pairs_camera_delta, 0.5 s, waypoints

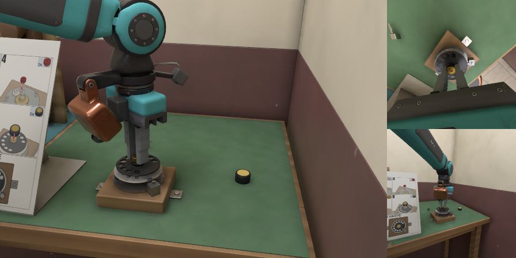R -100 45 641, -3 91 41, 69 31 -65, 18. Camera 1189, 2 -91 -41

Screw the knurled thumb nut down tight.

position x=+0 y=-1 z=+0 rotation rx=+0.3 ry=+0.2 rz=-0.3 grip=+15
